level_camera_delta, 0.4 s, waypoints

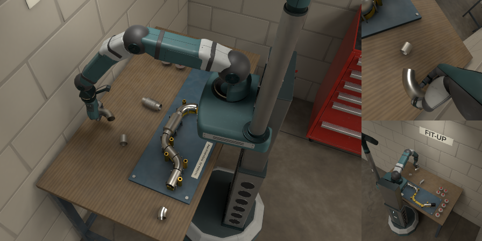R -375 1212 963, 10 80 59, -14 60 -79, 17, tips 15 24 124, 15 68 125, 7 44 63. Base. Camera 2162, 0 80 60, 100 0 0

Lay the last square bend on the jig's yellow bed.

R500480500500500500485t502525492i504476491m500500500 B500500500
